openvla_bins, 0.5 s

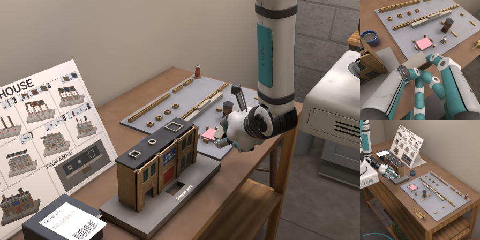R 134 38 1116, -26 17 95, 79 60 10, 0, tips 0 -3 143, 33 -12 153, 6 6 145, -6 6 145, -33 -11 154. Base. Camera 690, 4 -87 -49

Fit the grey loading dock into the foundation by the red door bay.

131 138 120 87 173 184 1 128 128 128 128 128 128 128 128 128 128 128 128 128 128 128 128 128 128
